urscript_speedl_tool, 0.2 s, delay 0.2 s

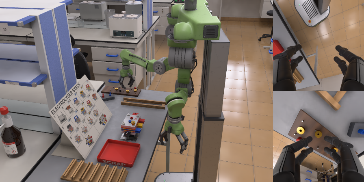R -111 1011 1964, -3 100 6, -93 0 -38, 31, tips 18 -24 146, 18 23 146, -18 23 146, -18 -24 146. L 154 945 1162, 0 100 0, 79 0 -62, 93, tips 18 54 147, 18 -54 147, -18 -55 146, -18 55 147. Base. Camera 1076, -2 48 88, 100 4 0

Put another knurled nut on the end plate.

speedl(in_tool([0.009, -0.003, 0.062, 0.02, -0.01, 0.25]), a=5) # right
rq_move(193) # right
set_thumb([0.000, 0.000, 0.000]) # right
set_index([0.000, 0.000, 0.000]) # right
set_middle([0.000, 0.000, 0.000]) # right
set_ring([0.000, 0.000, 0.000]) # right
speedl(in_tool([0.000, 0.000, 0.000, 0.00, 0.00, 0.00]), a=5) # left
rq_move(67) # left
set_thumb([0.000, 0.000, 0.000]) # left
set_index([0.000, 0.000, 0.000]) # left
set_middle([0.000, 0.000, 0.000]) # left
set_ring([0.000, 0.000, 0.000]) # left
set_base([0.000, 0.000, 0.00])
